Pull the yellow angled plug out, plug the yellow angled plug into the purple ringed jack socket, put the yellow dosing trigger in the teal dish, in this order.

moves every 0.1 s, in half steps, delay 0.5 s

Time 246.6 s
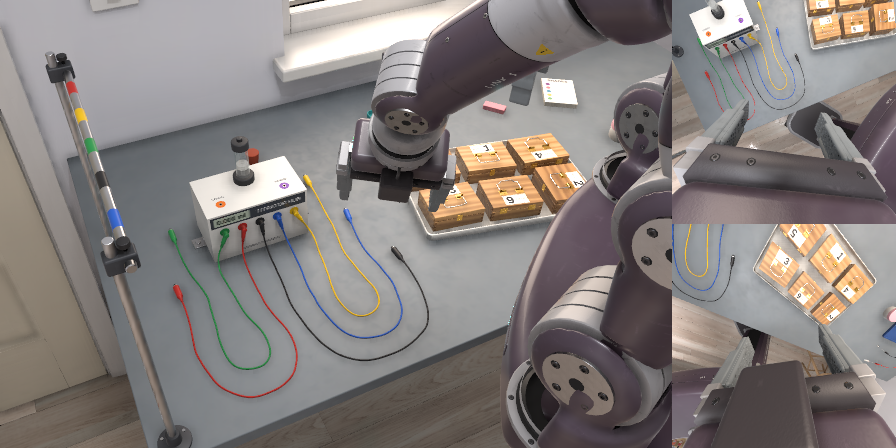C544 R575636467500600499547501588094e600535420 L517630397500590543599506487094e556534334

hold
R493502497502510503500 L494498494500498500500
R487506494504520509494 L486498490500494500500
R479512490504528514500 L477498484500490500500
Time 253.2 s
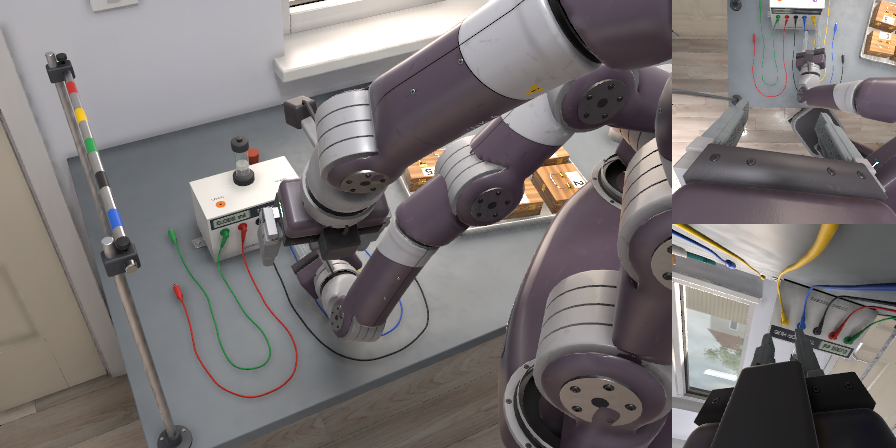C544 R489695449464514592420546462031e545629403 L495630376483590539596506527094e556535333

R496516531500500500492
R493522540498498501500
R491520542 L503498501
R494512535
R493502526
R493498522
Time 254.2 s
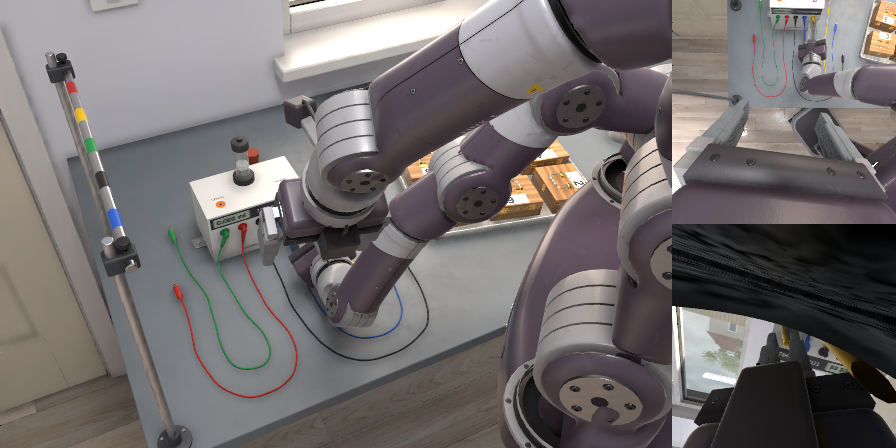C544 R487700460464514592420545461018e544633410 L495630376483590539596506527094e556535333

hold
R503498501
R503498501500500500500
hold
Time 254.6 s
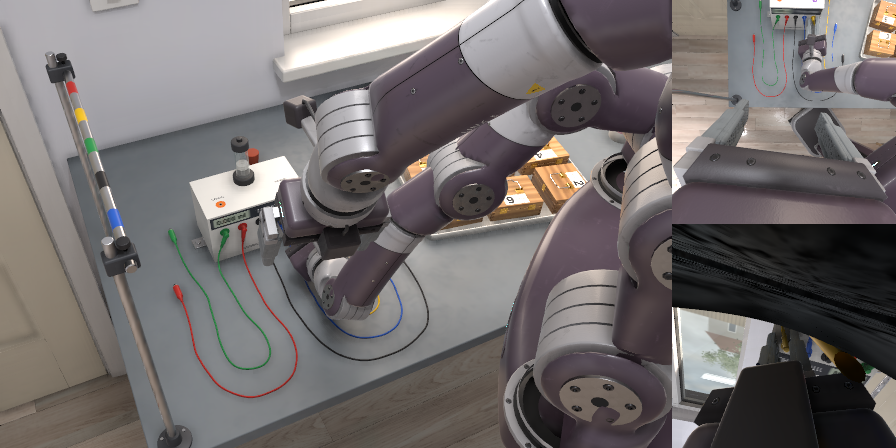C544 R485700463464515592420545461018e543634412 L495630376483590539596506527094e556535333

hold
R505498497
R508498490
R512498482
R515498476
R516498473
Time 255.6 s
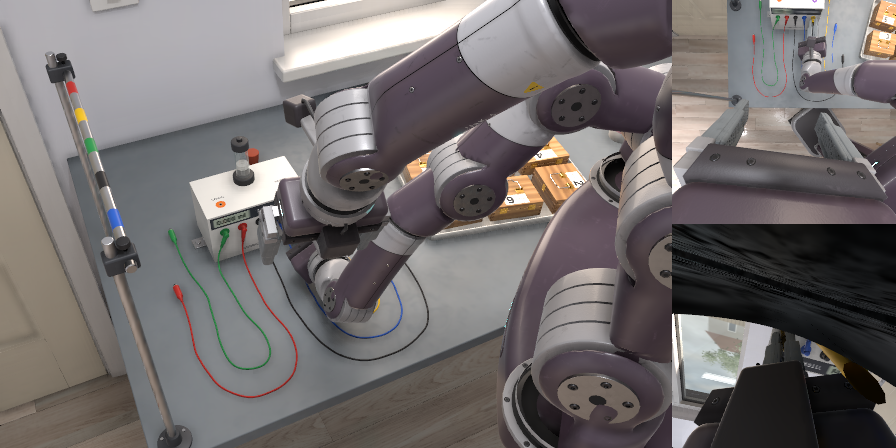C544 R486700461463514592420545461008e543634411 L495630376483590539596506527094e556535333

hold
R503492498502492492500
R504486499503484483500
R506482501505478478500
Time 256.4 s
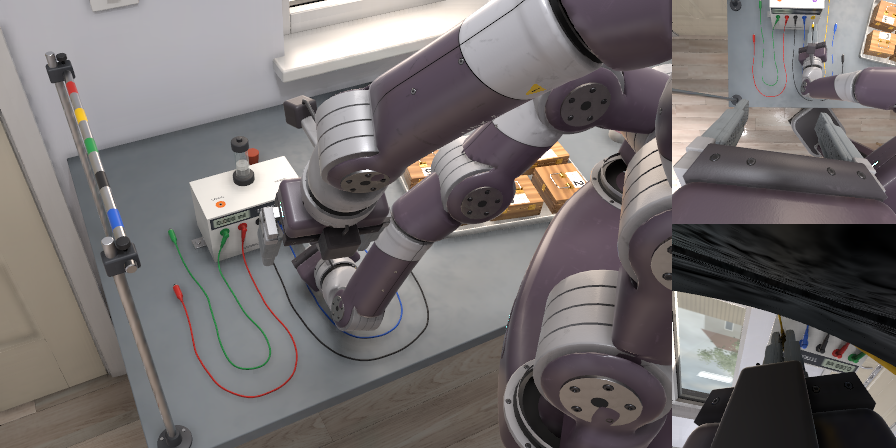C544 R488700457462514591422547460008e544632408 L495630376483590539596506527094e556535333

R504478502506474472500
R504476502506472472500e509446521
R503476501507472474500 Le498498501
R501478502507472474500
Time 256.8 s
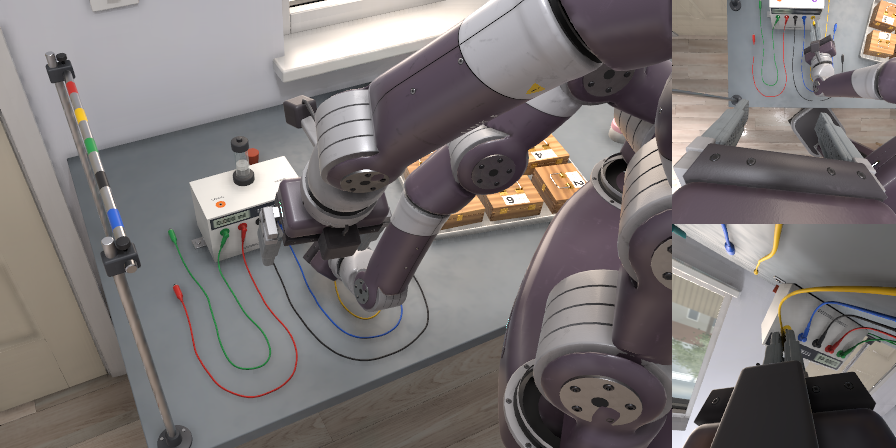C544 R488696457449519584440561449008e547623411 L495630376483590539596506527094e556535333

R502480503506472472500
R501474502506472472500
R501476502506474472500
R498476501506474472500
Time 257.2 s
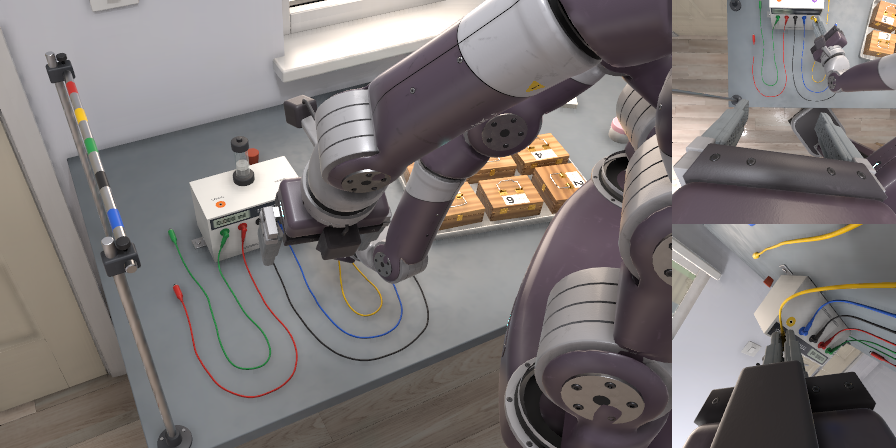C544 R489691457436529572468575442008e550611415 L495630376483590539596506527094e555534333

R499478503506472472500
R499480503506472472500
R498480504506472472500
R496482505506472472500
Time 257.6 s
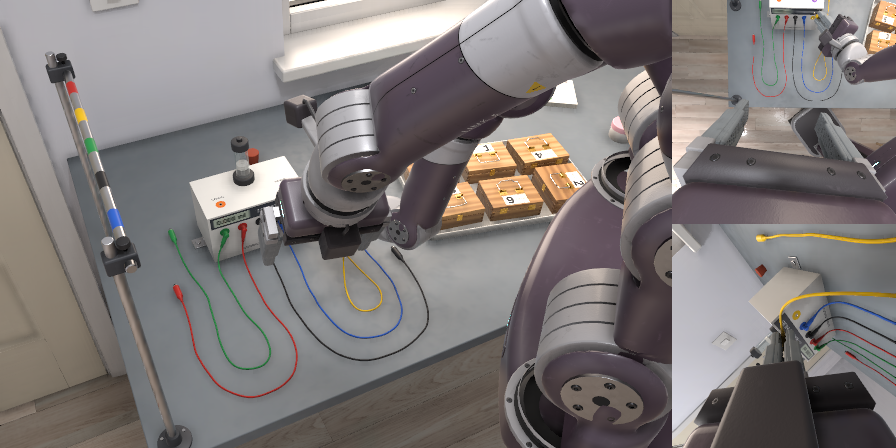C544 R489687457430539559496581442008e553601420 L495630376483590539596506527094e556534333

R497484507505472471500
R497484507505474471500
R495486508506474472500
R494488509506472472500
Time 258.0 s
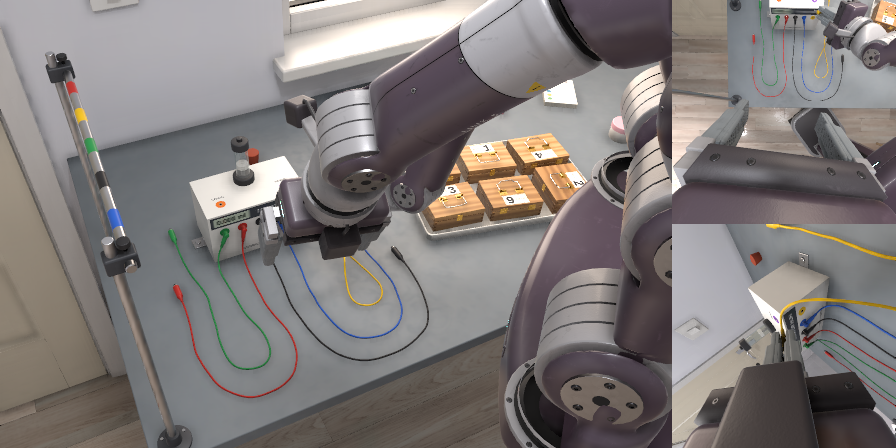C544 R489682458428551547524582448008e557591425 L495630376483590539596506527094e556534333

R494488509506472472500
R495490510505472471500
R492492510505472471500
R490494511506472472500
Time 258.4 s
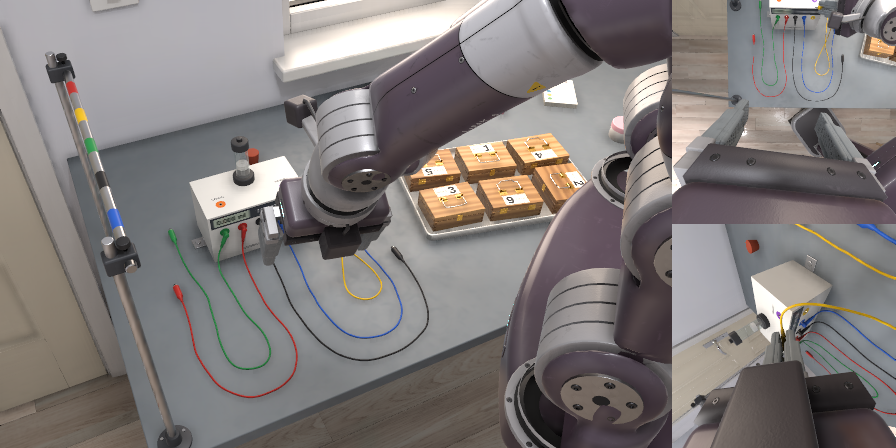C544 R488679459432564535550576459008e559583429 L495630376483590539596506527094e556534333

R490494511507474474500
R493496512505478478500
R494498509502482482500
R494498509502484484500
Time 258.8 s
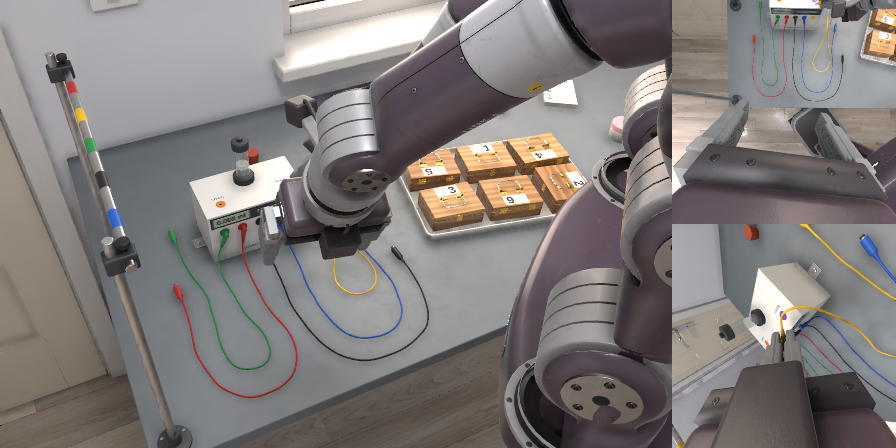C544 R486678461440576525572565475008e559578432 L495630376483590539596506527094e556534333

R491494508503486486500
R493494504502488489500
R498496504500492493500
R499496503501496497500e494500506 Le498500501
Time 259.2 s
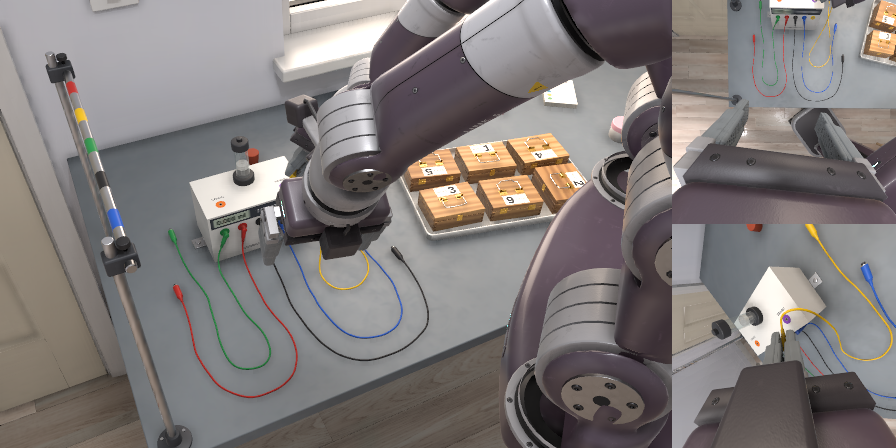C544 R485677463451585519586551491008e552573437 L495630376483590539596506527094e556534333

hold
hold
hold
hold
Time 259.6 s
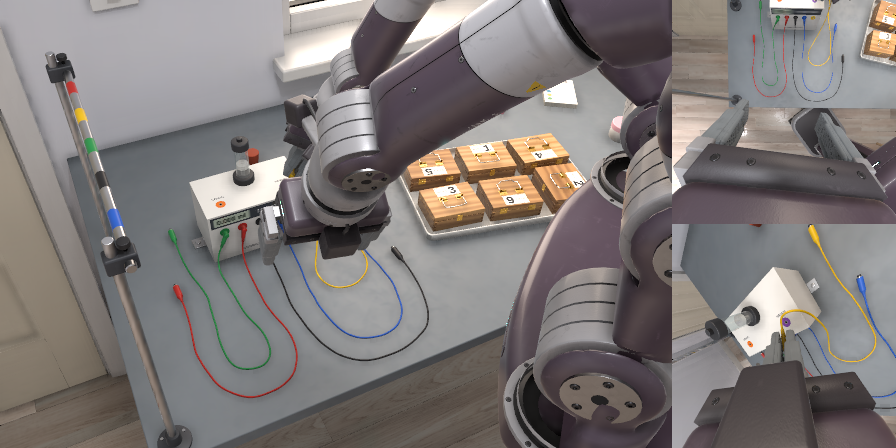C544 R483677465457589516590543500008e543568441 L495630376483590539596506527094e556534333

hold
hold
R499498503507496496500
R498496504513490491500
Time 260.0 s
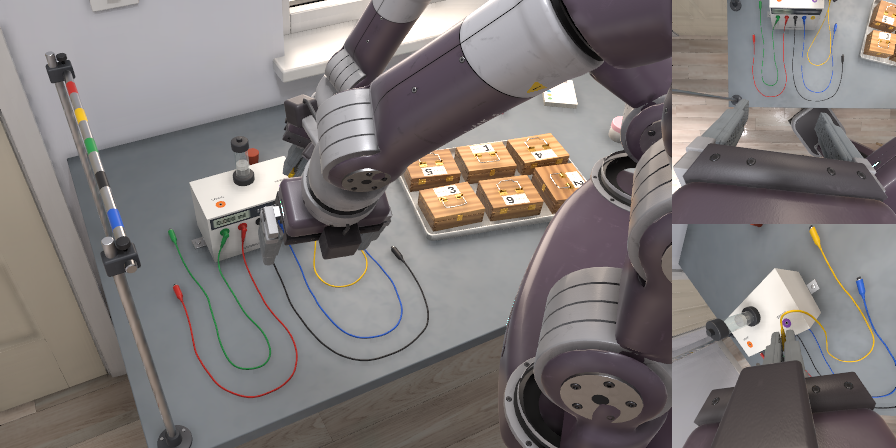C544 R483677465458589516591542501008e543567442 L495630376483590539596506527094e556534333

R496496505516488487500
R496496505515490486500
R496498505511490483500
R495498503509488485500
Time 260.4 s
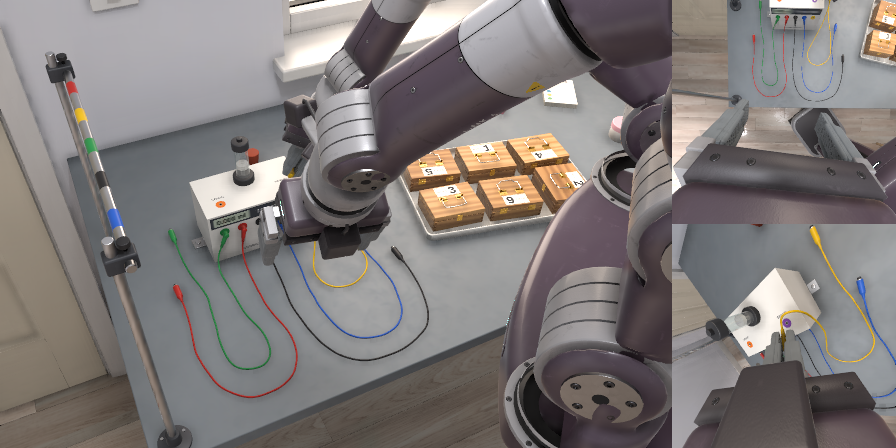C544 R483677465458589516591542502008e543567442 L495630376483590539596506527094e556534333

R494498506511488483500
R493498512512484478500
R492500513509482473500
R490500511501480473500
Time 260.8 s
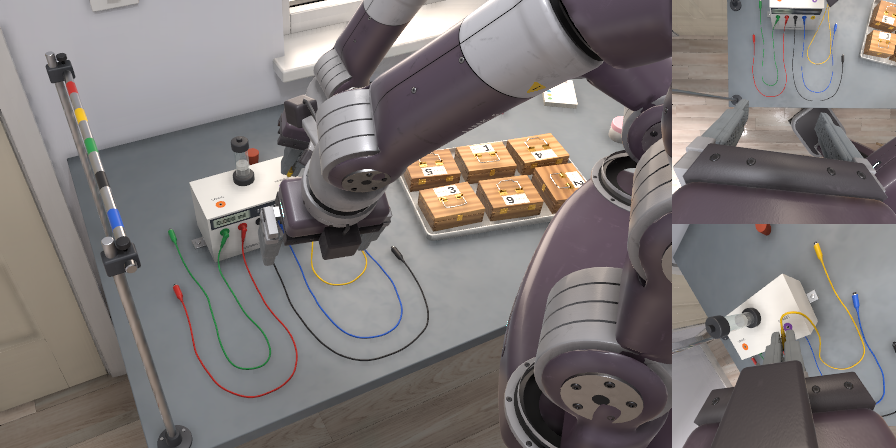C544 R482677466464590522593534512008e541568440 L495630376483590539596506527094e556534333

R492502510495480474500
R495508510489478479500
R495512508486480483500
R499516506488486489500
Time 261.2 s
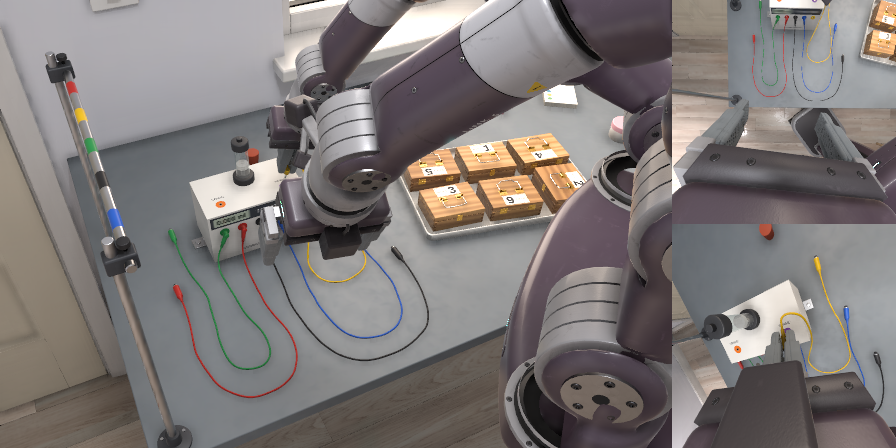C544 R480677468476593526595517525008e539571438 L495630376483590539596506527094e556534333

R499514503493492493500
hold
hold
R503498498
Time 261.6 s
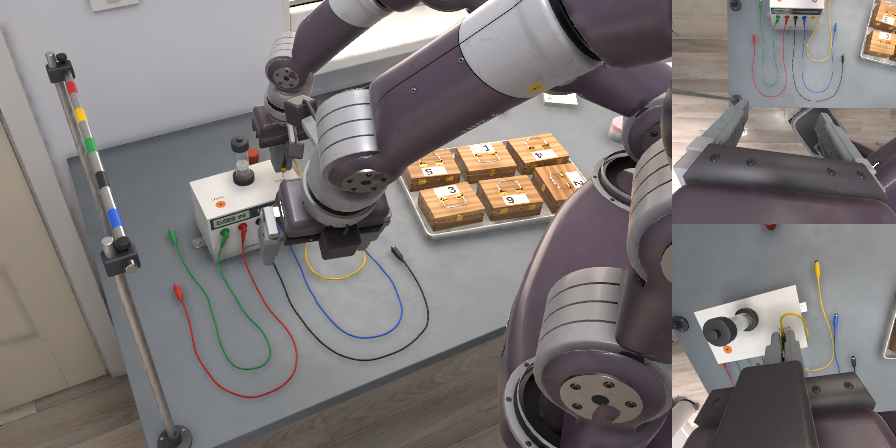C544 R478678470490598519592502539008e536577440 L495630376483590539596506527094e556534333

hold
R502502499
R503506498
R503508498
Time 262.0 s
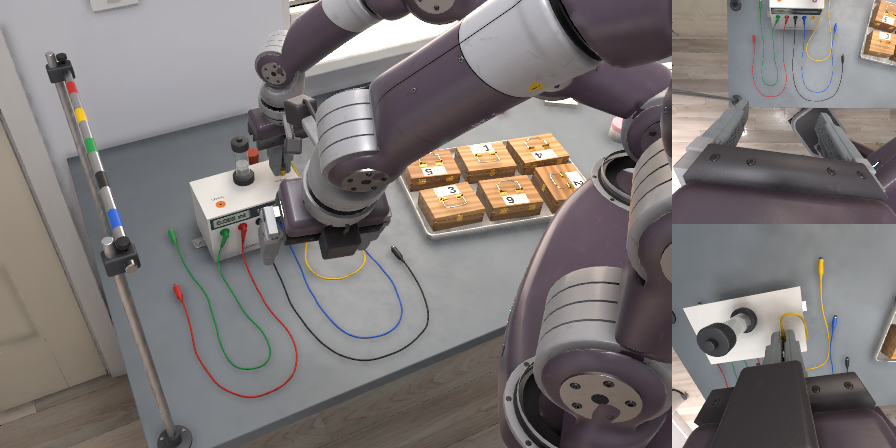C544 R478681471494599514590500544008e534583443 L495630376483590539596506527094e556534333

R503504498
R502502499
hold
hold
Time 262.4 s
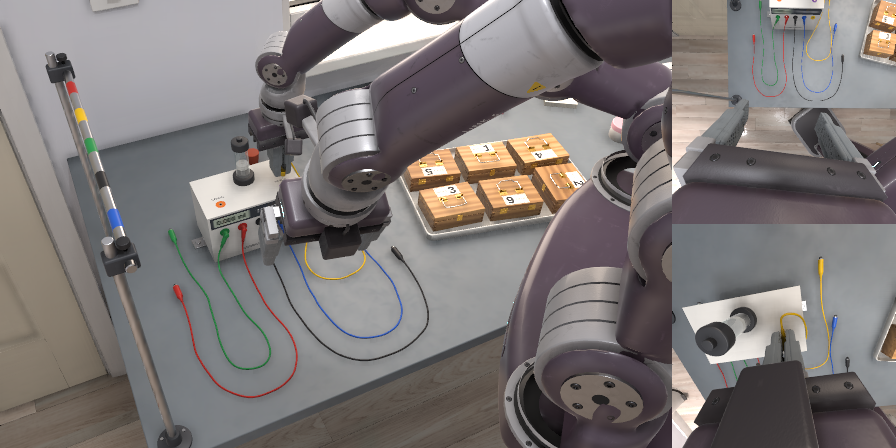C544 R478681471493599514590500544008e534583443 L495630376483590539596506527094e556534333

hold
R502500499
R502504499
R503508501
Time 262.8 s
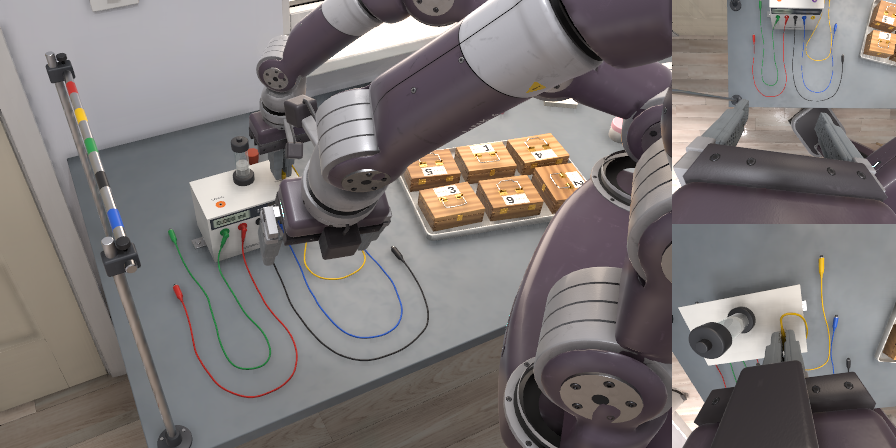C544 R478682470493599514590500544008e534583443 L495630376483590539596506527094e556534333

R503510501
R502512499
R502514499
R502516499
R502514499
R502518499
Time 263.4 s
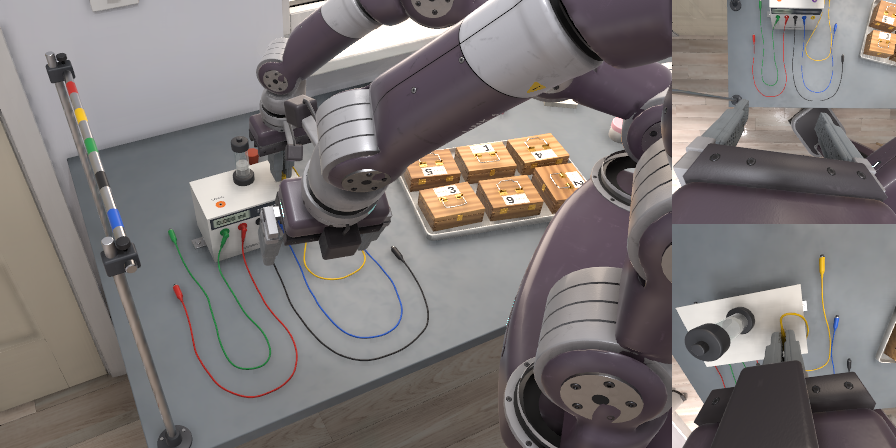C544 R478683470493599514590500544008e533584443 L495630376483590539596506527094e556534333

R502522499
R502522499
R502516499500500500500
hold
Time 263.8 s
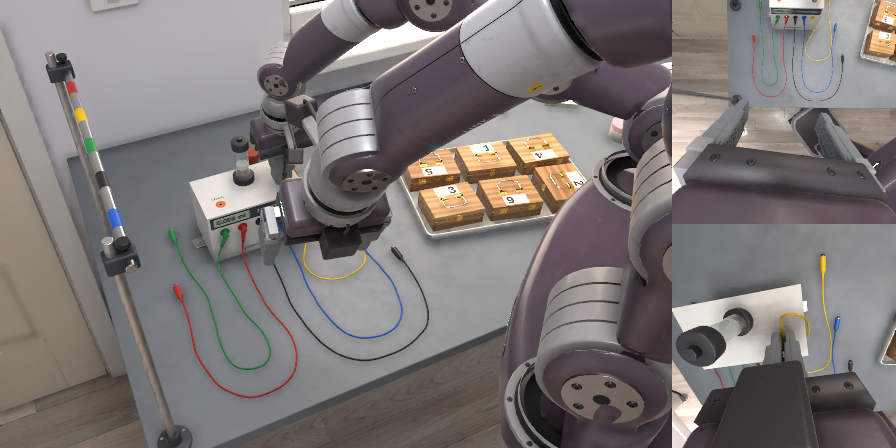C544 R478685470493599514590500544008e533585443 L495630376483590539596506527094e556534333

hold
R502508499
R502502499
R502498499
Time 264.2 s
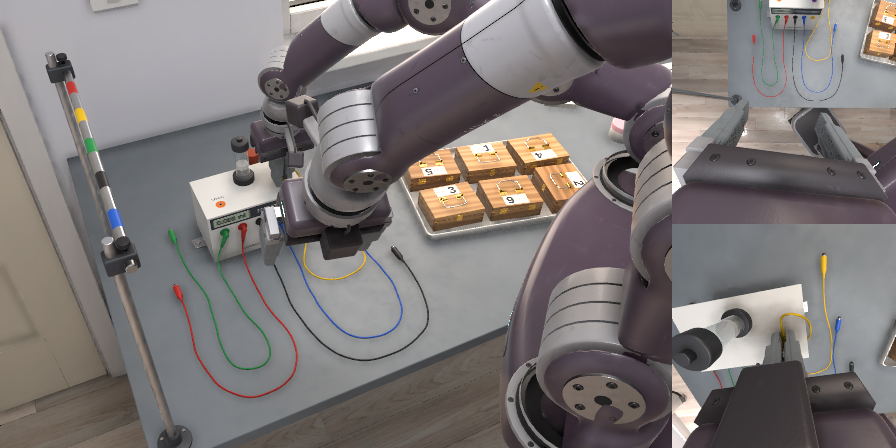C544 R478686470493599514590500544008e532587443 L496630376483590539596506527094e556534333

R502496499
hold
hold
R502494499500500500514
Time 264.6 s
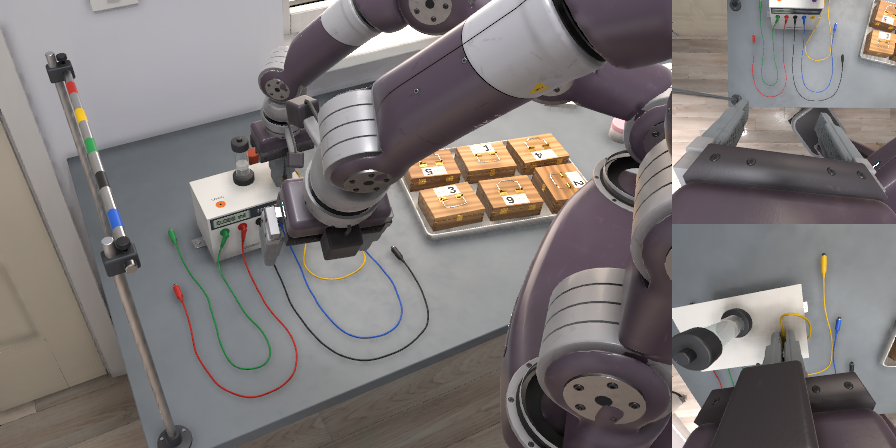C544 R478686470493599515590500544008e532586443 L496630376483590539596506527094e556534333

hold
hold
hold
hold
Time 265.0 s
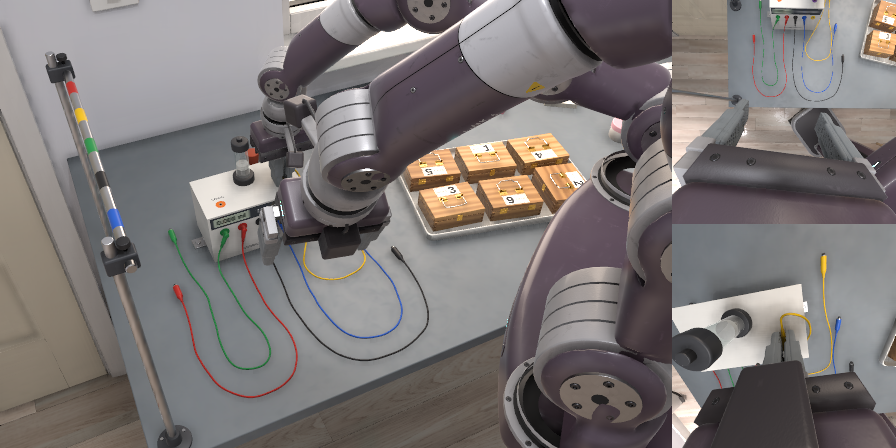C544 R478686470493599514590500544008e533586443 L495630376483590539596506527094e556534333

R502486499501500502500
R503470501501498504500
R508462512500494514500
R512466526502492525503
R519484540506490532500
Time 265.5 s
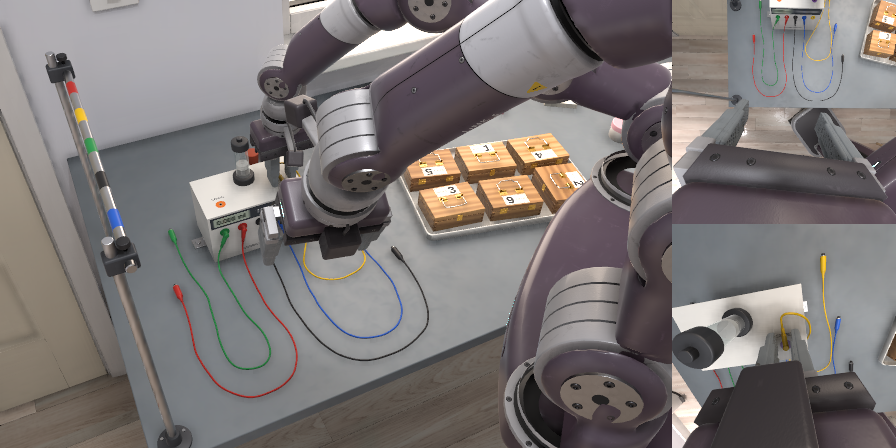C544 R478686470493599514590500544022e533586443 L495630376483590539596506527094e556534333

R521502546509488532500
R516508540511492524500
R512504526512496514500
R509504518510498508500
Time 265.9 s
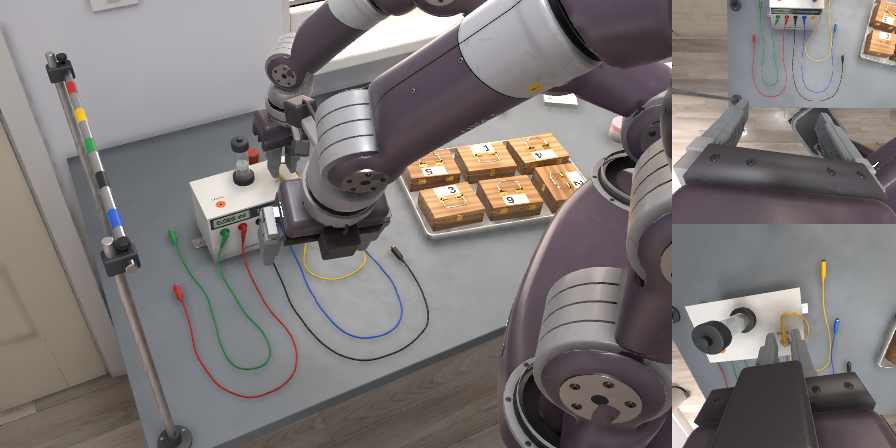C544 R478681471488598514589504545022e535580443 L495630376483590539596506527094e556534333

R507504514510498508503
R505502518508496509500
R506502517508496509500e519518500 Le498500501
R508506519510498508500e534534490 Le498498501
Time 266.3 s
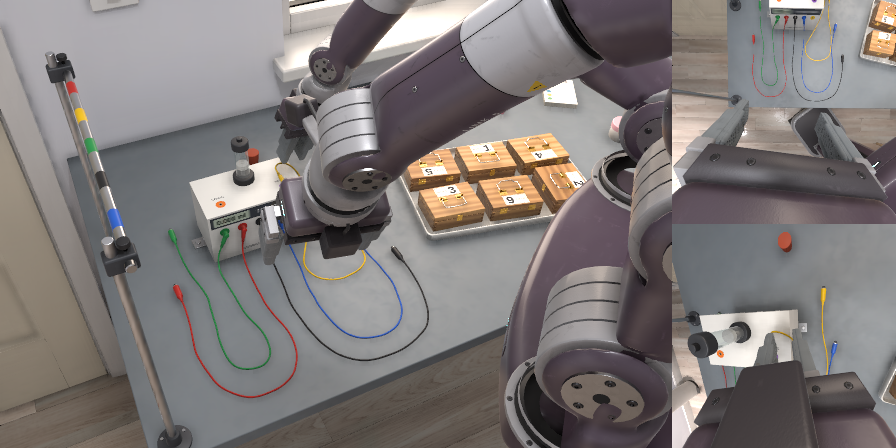C544 R482680480466592519583520553025e541574449 L495630376483590539596506527094e556534333

R509508518513498506500e550554474 Le498498501
R516512518518498505500e562566467 Le498498501
R522516519518498505500e560570468 Le497496502
R522516519516498506503e552568473 Le497496502
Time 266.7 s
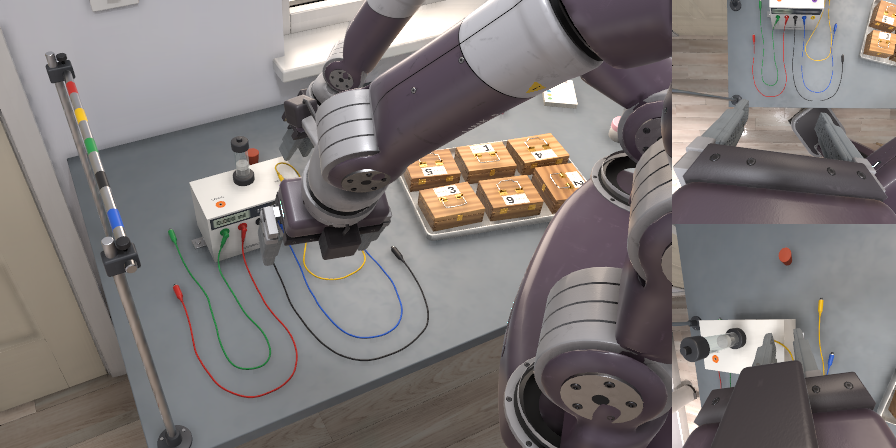C544 R483681484460588524580521556028e542574450 L495630376483590539596506527094e556534333

R516524525522498505500e549582473 Le495498503
R519536533528498503500e551602469 Le500504500
R522542534532498501500e541598475 Le502502499
R521544529528498499500e520574487 Le502498499
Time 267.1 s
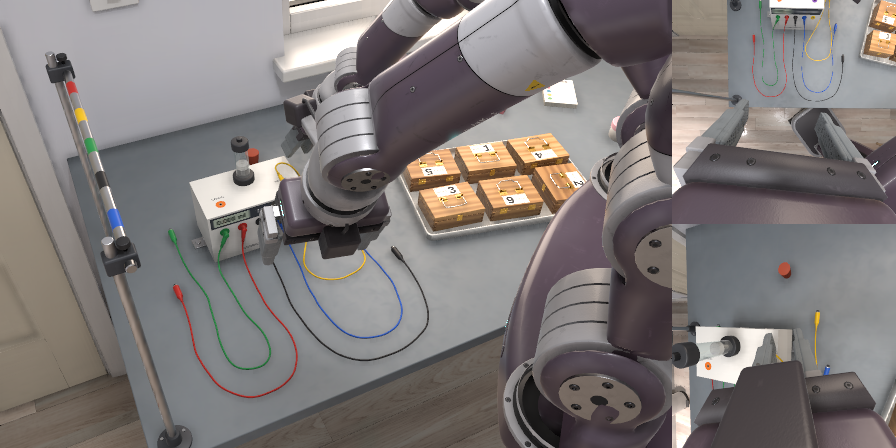C544 R484683488455584531578520560028e549582448 L495630376483590539596506527094e556534333

R514544522525498498500e504556495 Le497496502
R510540515518500498500e499546498 Le500502500
R507530507512500500500e499534498
R506516501e502518499 Le503504498
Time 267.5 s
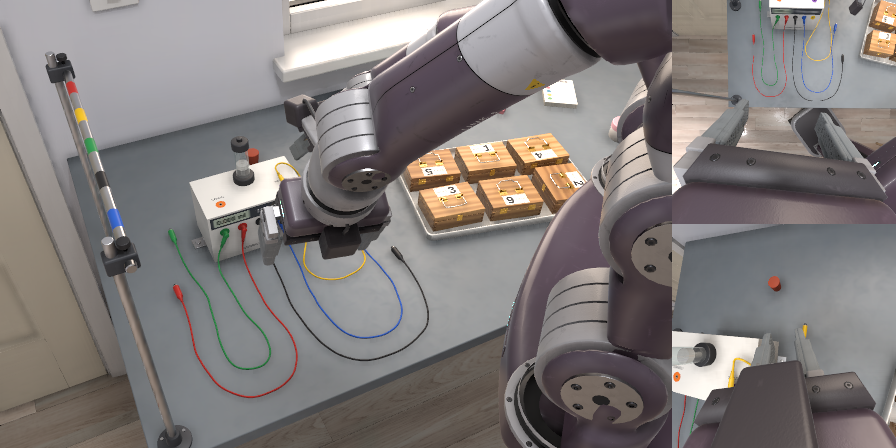C544 R487689495452576543576512563031e560599442 L495630376483590539596506527094e555534333

hold
hold
hold
hold
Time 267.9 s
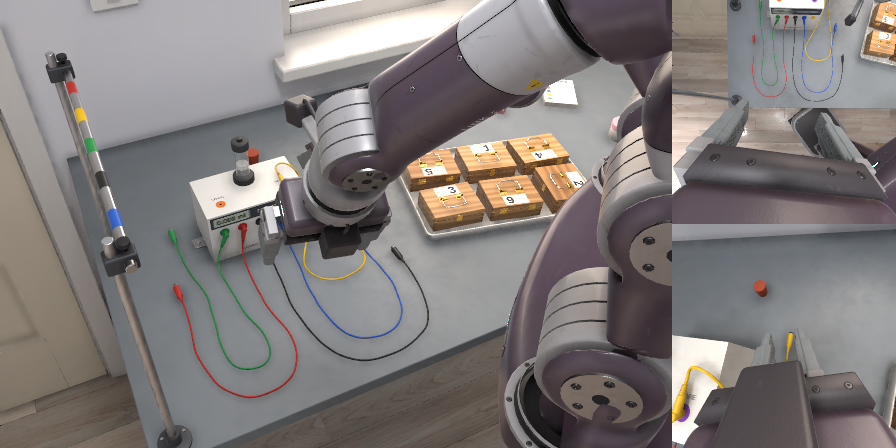C544 R489697499452569554576501565031e562611441 L495630376483590539596506527094e555534333

hold
hold
hold
R498510504500504500500
R494522509500508500497
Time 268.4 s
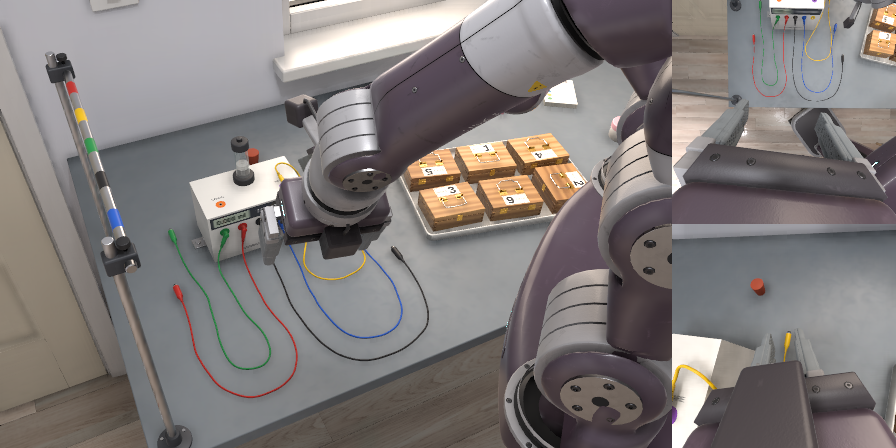C544 R490699500452568555576500565031e562614441 L495630376483590539596506527094e556534333

R492534513500512500500e468522514
R491538515500514500500e463522517
R494536513500510500500e470524512 Le502502499
R497528507500506500500e478520510
R499522503e487518506
R502520499e492516503 Le494496502
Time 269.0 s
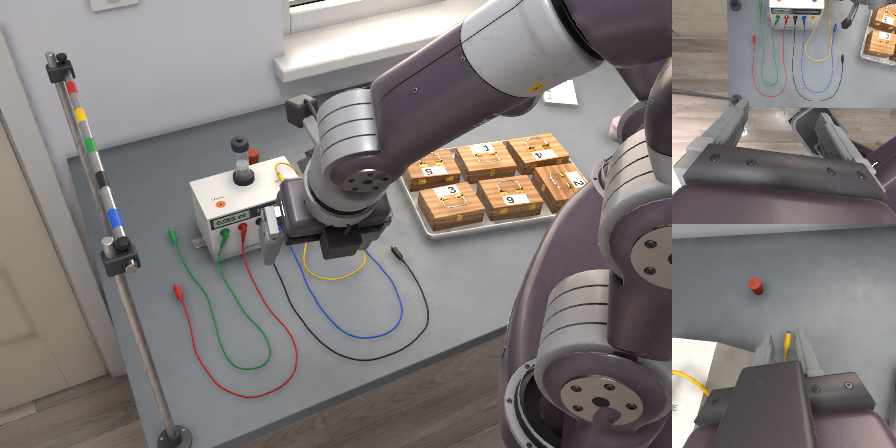C544 R489700500453569556577500564031e560616442 L495630376483590539596506527094e556534333

R502510499
hold
hold
R502498499500500500479
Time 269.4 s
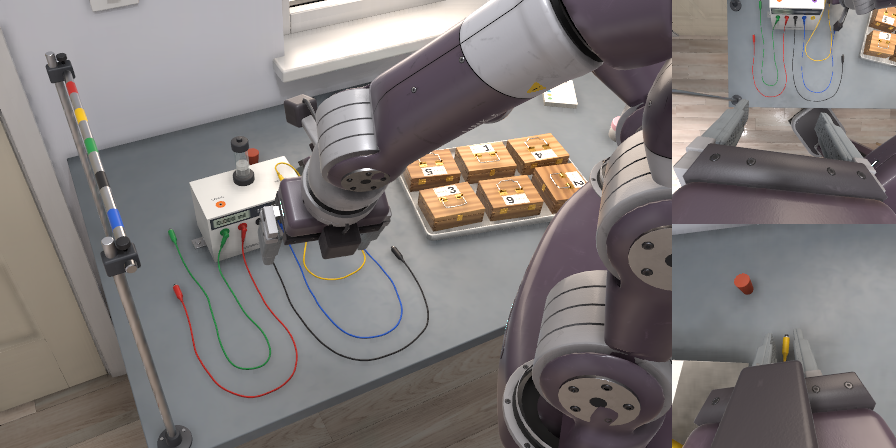C544 R487709503458569559582500557028e554620445 L495630376483590539596506527094e556535333

hold
hold
hold
hold
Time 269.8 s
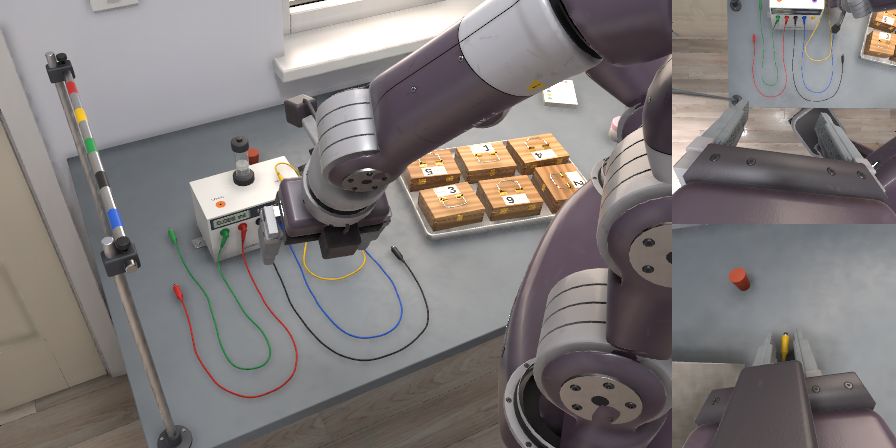C544 R487712503458569560582500557028e553622445 L495630376483590539596506527094e556534333

hold
R503486501
R504470502
R505450504
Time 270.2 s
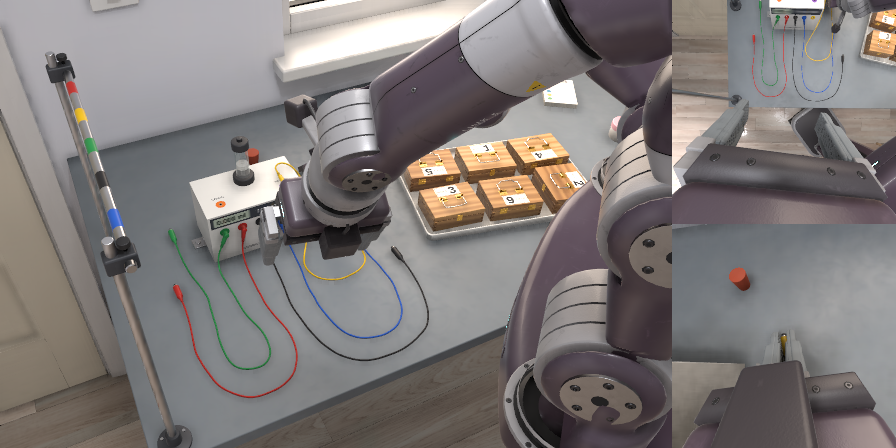C544 R487712503459569560582500557010e553622445 L495630376483590539596506527094e556534333

R505434504
R504420507
R505412508
R507408510
R510410512500502500500
R520414523500508500500
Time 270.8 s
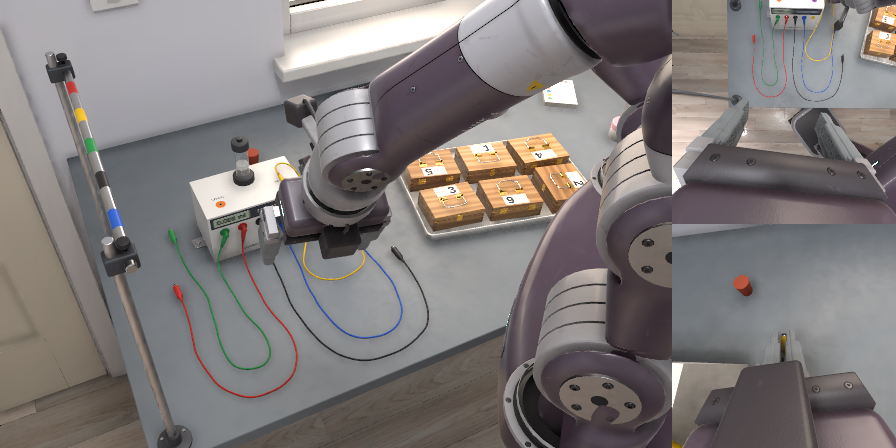C544 R488706504458569560582500557009e554617445 L495630376483590539596506527094e556534333

R531424537500514500500
R548448559499524498500e503446527 Le502500499
R564470576497532499500e501466535
R573488586497536499500e501484542 Le498500501
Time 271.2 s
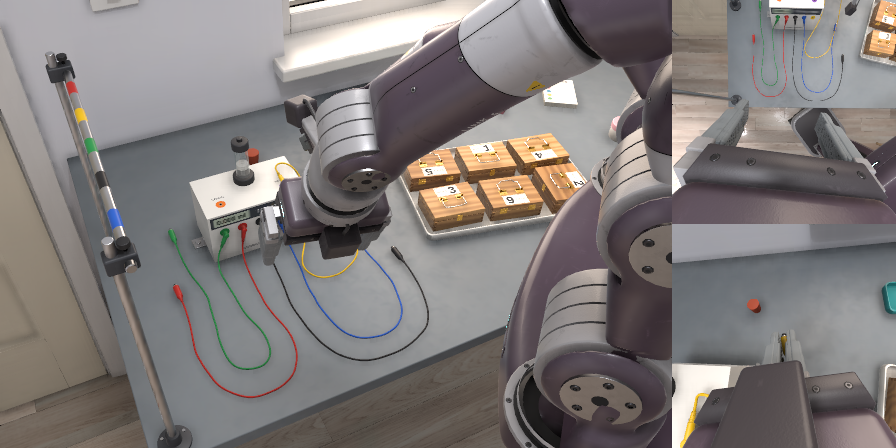C544 R489689505458569559582500557009e556602445 L495630376483590539596506527094e556534333

R575494590497538499500
R578498587499540498500
R577498586499540498500
R577502586499538498500
